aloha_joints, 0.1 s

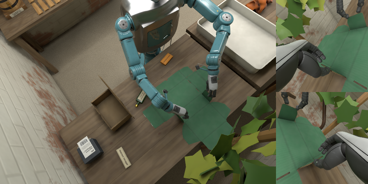R joints 67 12 -11 59 43 -73 -34, 716 -192 874, 14 10 -98, 77 62 17, 28, tips 16 26 124, 21 70 126, 5 70 125. L joints 90 21 -83 76 49 -51 43, 683 46 874, 17 -7 -98, -91 38 -18, 27, tips 15 -27 124, 21 -69 126, 4 -69 125. Torso joints 213. Base. Camera 855 -440 1927, -36 8 -93, 48 87 -11
[1.574, 0.370, -1.455, 1.331, 0.853, -0.890, 0.746, 0.28, 0.015, -0.027, 0.124, 0.021, -0.069, 0.126, 0.004, -0.069, 0.125, 1.172, 0.203, -0.189, 1.037, 0.745, -1.279, -0.596, 0.30, 0.016, 0.026, 0.124, 0.021, 0.070, 0.126, 0.005, 0.070, 0.125, 0.213, 0.000, 0.000, 0.000]

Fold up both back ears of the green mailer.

[1.553, 0.294, -1.468, 1.263, 0.806, -0.869, 0.772, 0.24, 0.025, -0.031, 0.123, 0.021, -0.069, 0.126, 0.004, -0.069, 0.125, 1.142, 0.200, -0.269, 1.064, 0.772, -1.228, -0.537, 0.24, 0.024, 0.031, 0.123, 0.021, 0.070, 0.126, 0.005, 0.070, 0.125, 0.210, 0.000, 0.000, 0.000]
